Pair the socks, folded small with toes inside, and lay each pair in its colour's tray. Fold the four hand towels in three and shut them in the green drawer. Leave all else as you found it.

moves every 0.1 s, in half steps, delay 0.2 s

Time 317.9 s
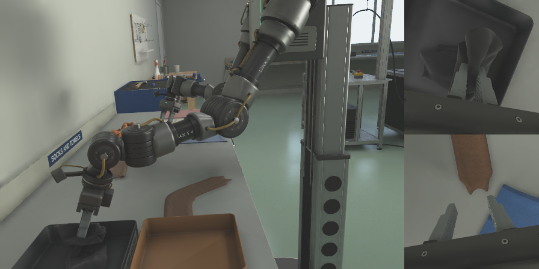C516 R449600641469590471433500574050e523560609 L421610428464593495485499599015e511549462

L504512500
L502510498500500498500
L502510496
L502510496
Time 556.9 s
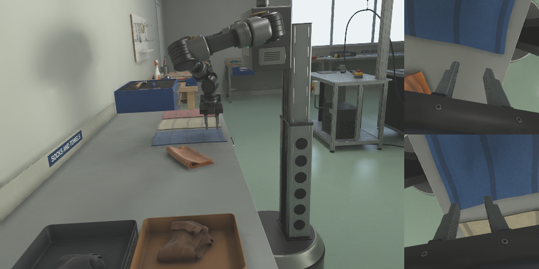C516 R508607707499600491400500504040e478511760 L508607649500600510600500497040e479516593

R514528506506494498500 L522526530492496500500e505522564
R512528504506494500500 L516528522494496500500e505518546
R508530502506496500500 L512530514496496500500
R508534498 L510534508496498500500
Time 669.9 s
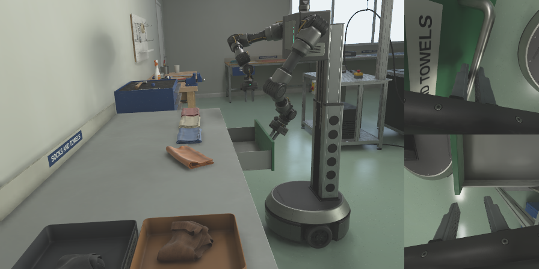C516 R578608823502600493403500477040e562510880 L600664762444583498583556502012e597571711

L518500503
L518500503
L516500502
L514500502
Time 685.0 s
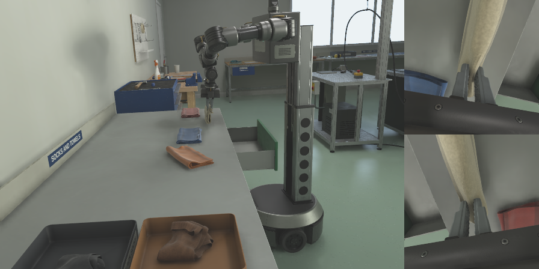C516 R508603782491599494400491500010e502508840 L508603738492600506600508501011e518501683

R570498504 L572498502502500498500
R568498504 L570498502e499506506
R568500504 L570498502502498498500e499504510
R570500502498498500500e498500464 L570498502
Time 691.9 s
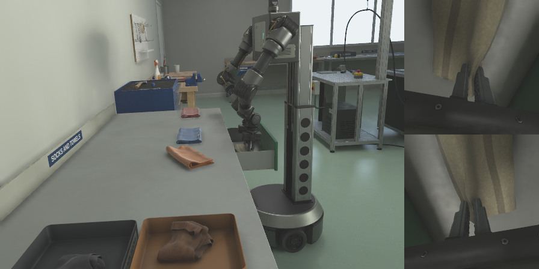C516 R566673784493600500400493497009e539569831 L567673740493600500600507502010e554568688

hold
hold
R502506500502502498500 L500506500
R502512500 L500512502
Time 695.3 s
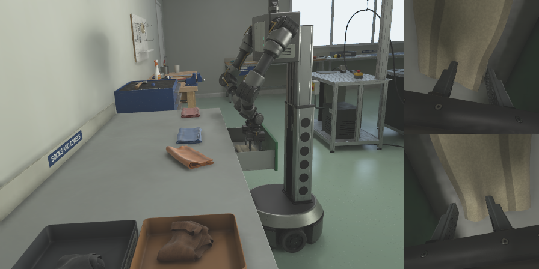C516 R572673783497600500400497498046e543572831 L573673740496600500600504502045e557570687

R492450503496500500500 L493448495504500500500e481478474
R489444507496500500500 L491446491506500501500e479476471
R489440511496500500500 L489442489e479474469
R489442511496500500500 L487442488504500498500e481476472
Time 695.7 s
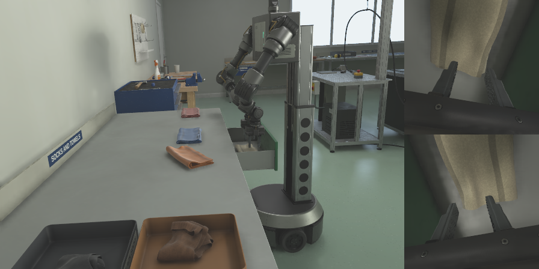C516 R571663784497600497400497498046e538569835 L572662739496600502600504502045e554566683

R493462507 L493460493e488482482
R496486504
hold
hold
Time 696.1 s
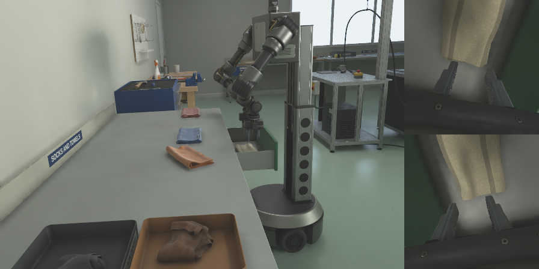C516 R569653786497600495400497498046e534565840 L570653738497600505600503502045e550562677

L500500500
hold
R502500500
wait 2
R502500500
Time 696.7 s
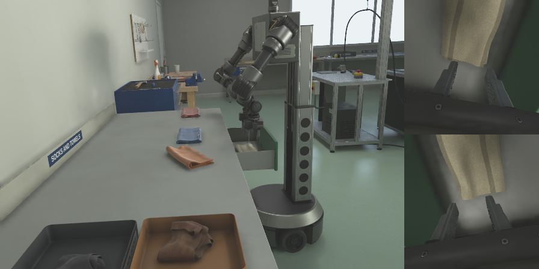C516 R569653786497600495400497498046e534565839 L570653738497600505600503502045e550562677

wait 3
R496470502498500502500 L496472500502500500500
R491442505496500502500 L492442497504500500500
R483428504494500501500 L484426496506500501500
R478428501494500499500e453458487 L480428496506500501500e465462492
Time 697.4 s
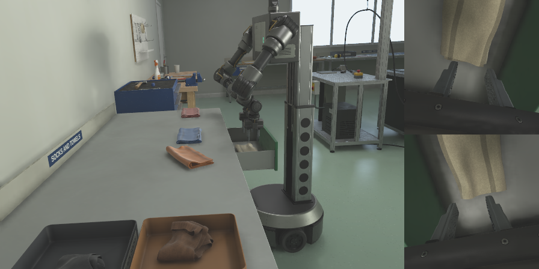C516 R569653786497600495400497498046e534565840 L570653738497600505600503502045e550561677

R474426501496498500500e435436468 L474428497504500500500
R470426501496498500500e425416455 L470428497504500500500
R464424500500500502500e421398438 L464424498e433426520
R456422501e424382429 L458422497498500500500e413398540
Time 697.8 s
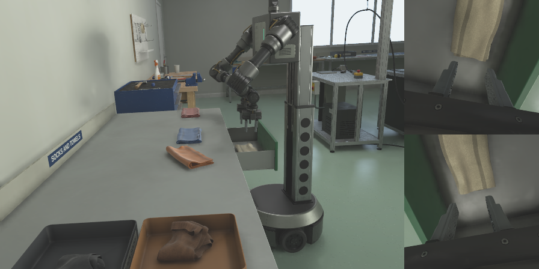C516 R565636787497599490400496498046e525557838 L566636737496599509600504502045e543554674

R446418500504500500500e436382448 L446420500496500502500e417386543
R437420501504500500500e450394480 L438422499e432380534
R434434500504500500500 L434434498496500502500e452396517
R430448500504500500500 L432448498496500500500
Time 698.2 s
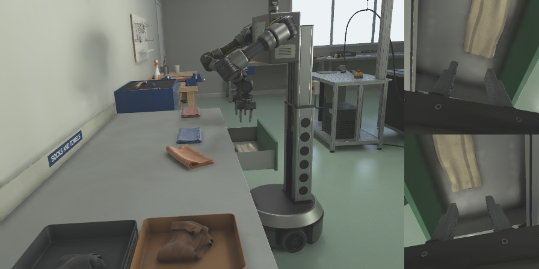C516 R556620787496599490400495498046e510535827 L557620736495599510600505503045e529535680

R430466498504500500500 L430466498496500500500
R430480496504500500500 L430480498496500500500
R430488496504500500500 L428488498496500500500
R426492497504500500500 L426492499
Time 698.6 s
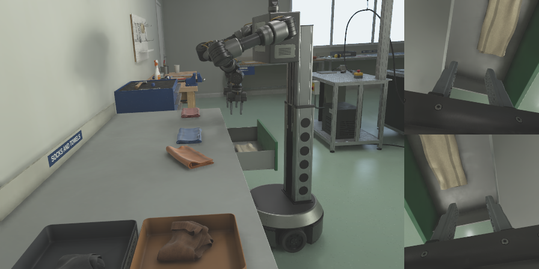C516 R542609787495600492400495497046e504520831 L544609736494600507600505503045e522518680

R426494499 L426494499496500502500
R428496500502502500500 L428494498
R454496499 L454496499
R482498500 L482500498
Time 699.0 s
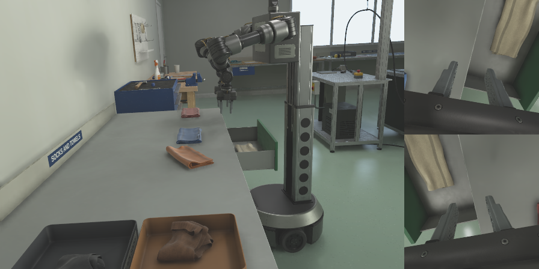C516 R528607786495600495400495497046e503514838 L529608736495600505600505502045e521513679

L500500498500500500500
R502500500
hold
B500500496
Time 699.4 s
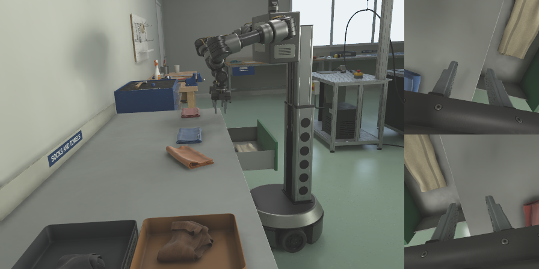C516 R521607786495600496400495498046e503513840 L523607736494600504600505502045e521512678

B500500486
B500500471
L500500504 B500500456
B500500443
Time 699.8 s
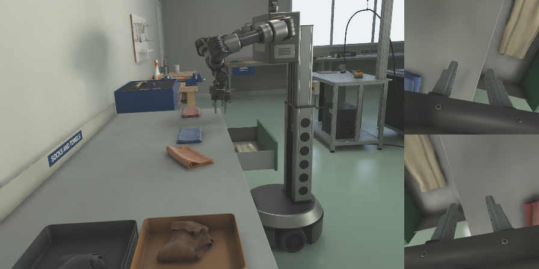C516 R522607787495600496400495500046e504513841 L522607737494600504600506501045e519512680

B500500435
R502500504 B500500430
B500500429
L502500500 B500500430
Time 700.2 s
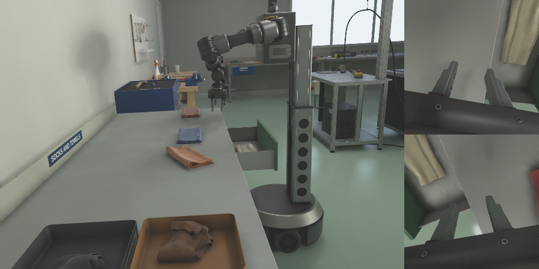C516 R526607803494600497401495516046e516513859 L518607753495600505599506485045e506512697

B500500437
B500500446
R499500498 B500500458
L499500496 B500500472
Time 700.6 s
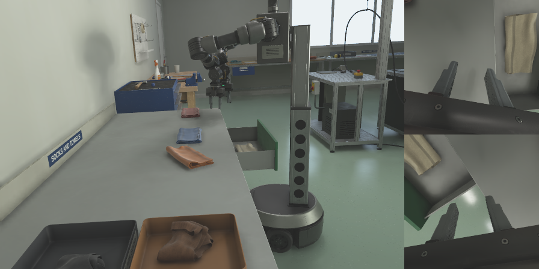C516 R535607822494600498407495536046e537513879 L517607775496600505593505465045e493512723

R499498496 B500500488
R496498495
L499500496
R499500498
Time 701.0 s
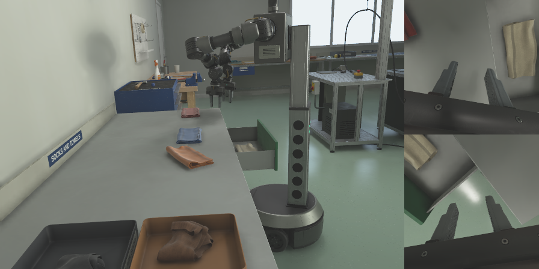C516 R540607830493600498410495544046e547513886 L518607784497600506590505457045e489512734

hold
hold
R464500530500492500500 L487500522500492500500
R428500559500484500500 L475500541500484500500
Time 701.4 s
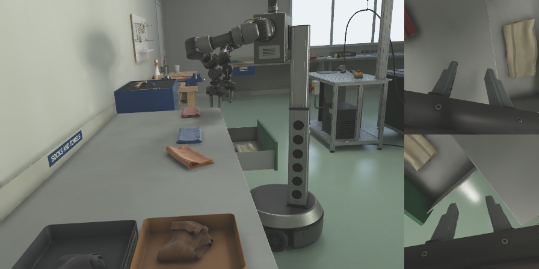C516 R539607829493600498410495544046e547513885 L517607784497600506590506457045e489512734

R411502571500482500500 L466502551498480501500
R414502566500480500500 L464502552498480501500
R417502559501480502500e500480506 L462502546500482500500
R420502549503480501500 L462504540500482500500
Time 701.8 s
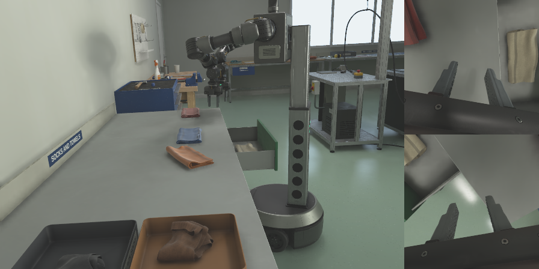C516 R528607838494600498407495536046e550511891 L513607790496600505593505465045e490512738

R423504539503480501500 L462506535500480500500
R428506535502482499500 L459506534500480500500
R431508532500482500500 L458506535500480500500
R433508527501480502500 L457508533499482503500
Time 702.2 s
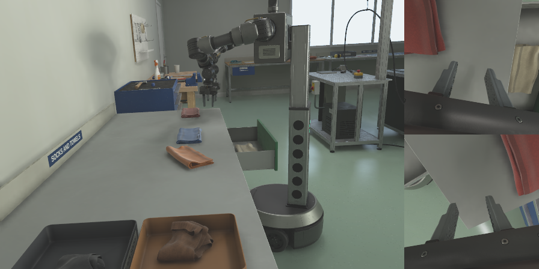C516 R512608848494600498403495522046e549508890 L505608799496600504597505478045e492513744

R434510518501480502500 L457510529499482503500
R437512513503480501500 L457510522500480500500
R441514507503482501500 L456510519500480500500
R441516503503482501500 L453516517500482500500
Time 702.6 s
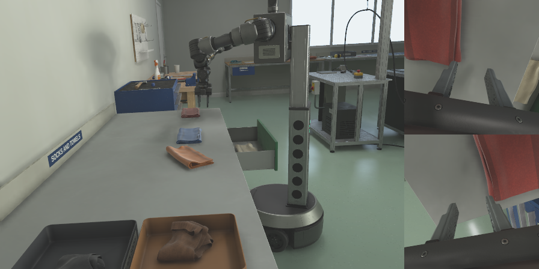C516 R498610854495600497400495509046e545508884 L497610805495600502599505491045e495514750

R445532497 L452534516498488501500
R452546492504496500500 L455546510496496501500
R471536491 L470534507
R487514494 L488514502
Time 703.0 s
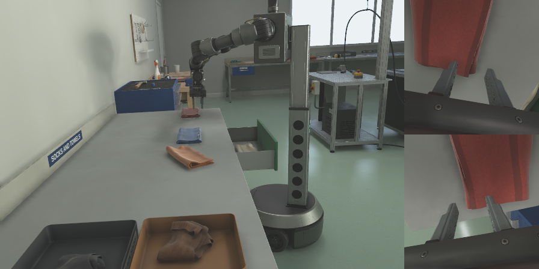C516 R486614855495600498400495497046e540512871 L487614809496600501600504503045e498517755

hold
hold
hold
hold
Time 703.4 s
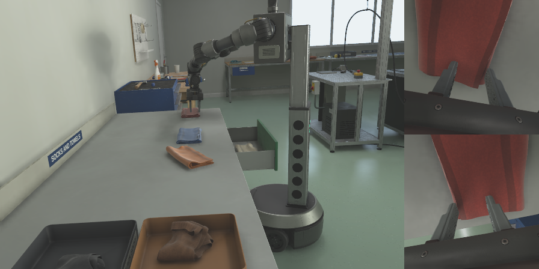C516 R482619854495600500400495496046e538517862 L483619810495600500600505503045e500520759

R498508501 L497508499
R497516499 L499516498500498500500
R497522499 L500522500
R497518499 L500520500
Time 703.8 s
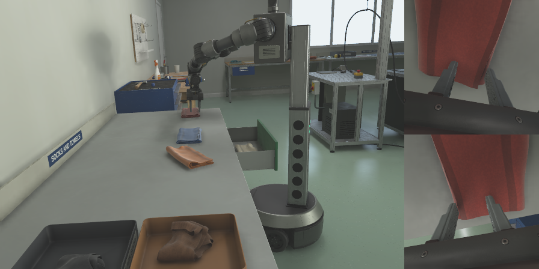C516 R482619854495600500400495497046e538517862 L483619810495600500600505503045e501520759

R498512501
L500504500
hold
hold
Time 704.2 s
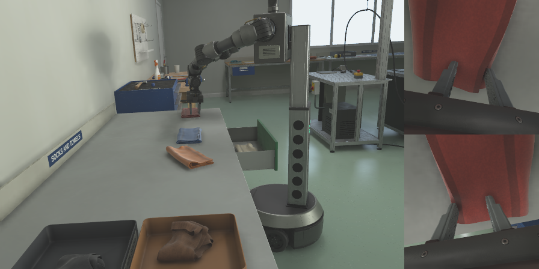C516 R481623854495600500400495497045e538521858 L483623810495600500600505504045e502522760

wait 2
R500502500 L499502498
R500506500 L499506498
R500512500 L500510500
R500514500 L500512500
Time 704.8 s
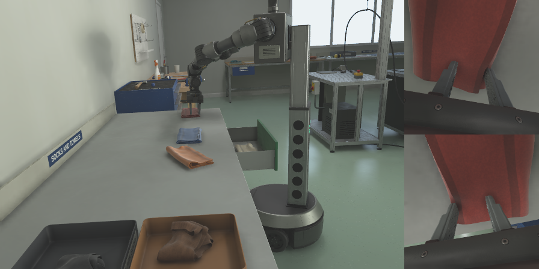C516 R481623854495600500400495497045e538521858 L483623810495600500600505504045e502523760

R500512500 L500512500
R500512500
L500510500
R500512500
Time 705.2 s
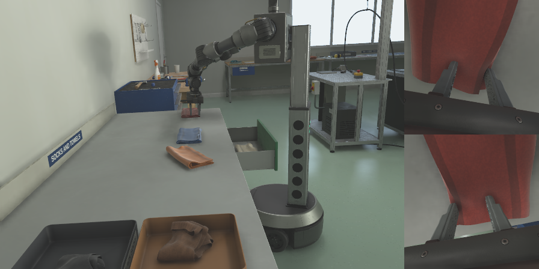C516 R481624854495600500400495497045e538523856 L483624810494600500600506504045e503524761

R498512501500500500492 L498512501499500498492
R494514500 L494512500
R491512499498500501490 L491510499499500498490
R489512500500500500490 L491510499499500498492
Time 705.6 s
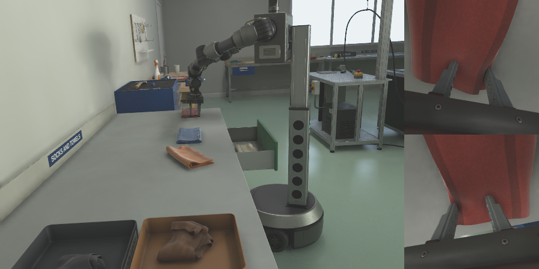C516 R481624854495600500400495497045e538523855 L483624810494600500600506504043e503524761

R489512500500500500490 L489512500499500498490
R487512500500500500490 L489512500499500498490
R487514500500500500490 L489512500499500498490
R487512500500500500490 L489512498499500498490
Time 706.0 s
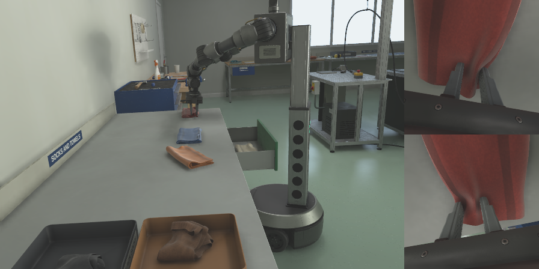C516 R479624854494600500400494497027e538525851 L481624810494600500600506504025e504524762

R490514502500500500490 L490512497499500498491
R492514501500500500492 L493514498499500498493
R498514501500500500494 L496514500500500500494
R499514503500500500494 L497514499500500500494
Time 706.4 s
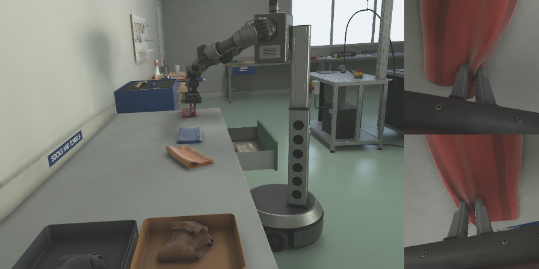C516 R477624853494600500400494497012e538528845 L479624810494600500600506504012e504524763

R499514503499500498495 L497514499499500498494
R499514503499500498495
R501514502500500500495
hold
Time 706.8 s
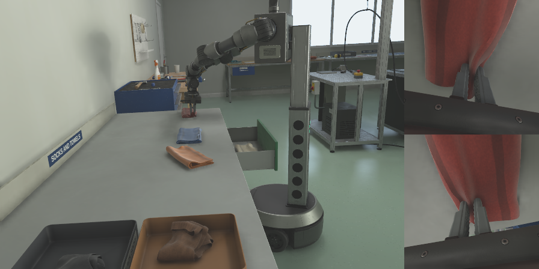C516 R477624853494600500400494497009e539528844 L479624810494600500600506504011e504524763

hold
hold
R503498503 L499496498500500500500
R506482504497500499500 L503478497503500501500
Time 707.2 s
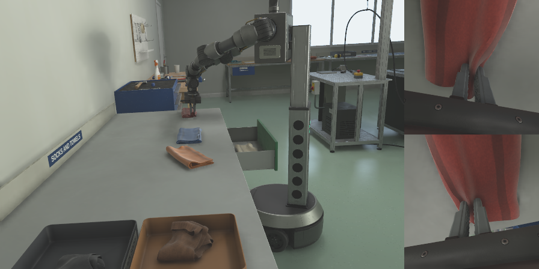C516 R477624853494600500400494497009e539528845 L479624810494600500600506504011e504524763

R510466505 L506464498
R516454503 L513454500503500501500
R527444503498500501500 L527448498
R537444503496498501500 L538446499501502502500
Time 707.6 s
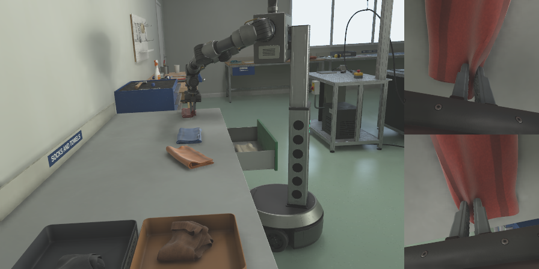C516 R477621854494600498400494497009e537523852 L479620810494600501600506504011e501521759

R549444505496498501500 L549446501503500501500
R558446506496500501500 L556450502503500501500
R564454506 L558458502503500501500
R565464503496502501500 L558468500503502501500e493482492
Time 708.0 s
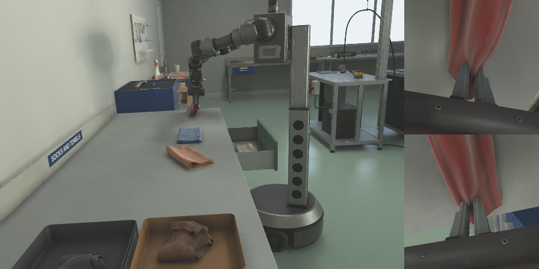C516 R484610854493600497400493496009e541514873 L486609810492600503600507504010e496515753

R564476500497506499500 L550478496503508501500e494474500
R561486497497512499500 L544488492500512500500e495470504
R558492489499516498500e523498532 L541494483499516498500e493482494
R559494480499518498500e518498525 L538494477499518498500e493492486
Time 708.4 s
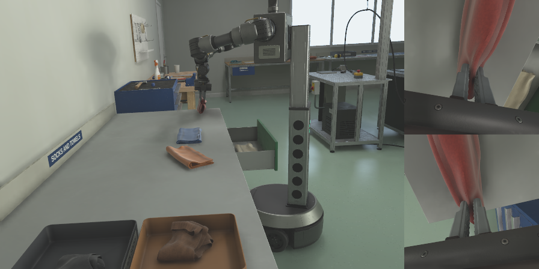C516 R497602854492600494400492498009e548509889 L498602810491599506600509502010e494511751

R559494469499518498500 L538494469499518498500e492498478
R559494463499518498500 L535496463500518500500e490500474
R559494457502518499500 L535496457502518499500e488496468
R558496451502518499500 L533498451501518497500
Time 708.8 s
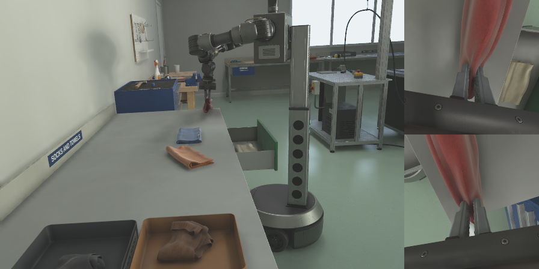C516 R508601850492600494401493510009e552509895 L506601806493600506599508491010e493508749

R560496444499516498500e487498483 L529496446499518498500
R560498437499516498500e480494475 L527498441499518498500
R558498433499518498500e471488462 L524498438499518498500
R557500434499518498500e466484455 L522500438499516498500
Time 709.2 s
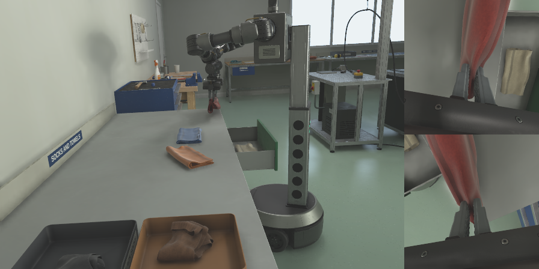C516 R520600840492600495403493521009e552511893 L512600797494600508597507479010e491508742

R536498459 L513500461500512500500
R515500484 L504500483
hold
hold
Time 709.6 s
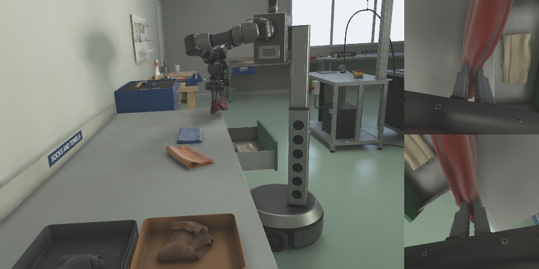C516 R530600827491600495405493531009e546508886 L516600786496599509595507469010e488508733

hold
hold
L499500498500500500500
hold
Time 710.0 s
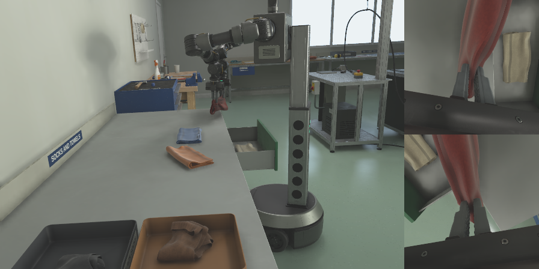C516 R531600827492600495405494531009e546508886 L517600786496600509595507468010e488508733

B500500506
B500500518
L499500498 B500500534
B500500548
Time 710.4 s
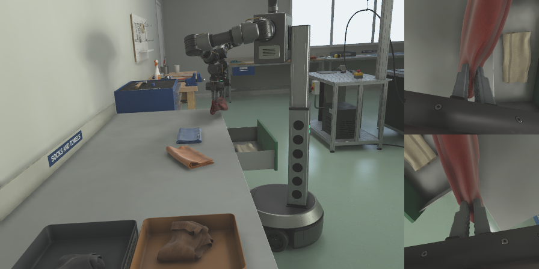C516 R531600827492600495405494531009e545508885 L517600785496600509595507469010e489508732

B500500559
R499500498 L498500494 B500500566
R500500500 B500500571
B500500573
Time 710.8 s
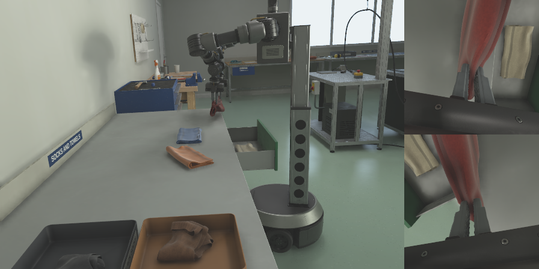C516 R524600814493600494402494518009e531508875 L516600771495600508598507481010e495508715

B500500570
B500500563
B500500553
B500500541
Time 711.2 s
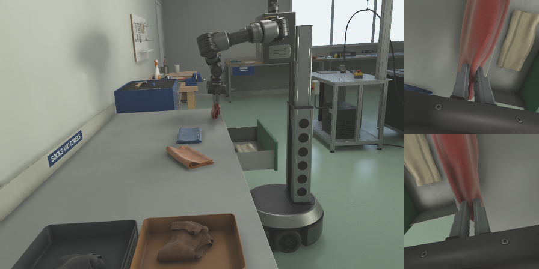C516 R517600795494600493400494500008e511508853 L517600752493600507600507500010e510508690

B500500527
R499500506 L498500504 B500500512
R499500508 L498500504
hold
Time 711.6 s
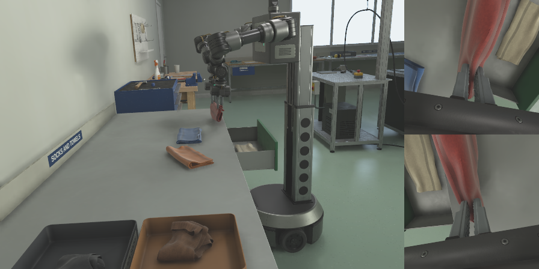C516 R515600779495600492401494484008e501508838 L522600736492599507599507515010e521508676

hold
hold
hold
R530500504500504500500 L522500505500504500500
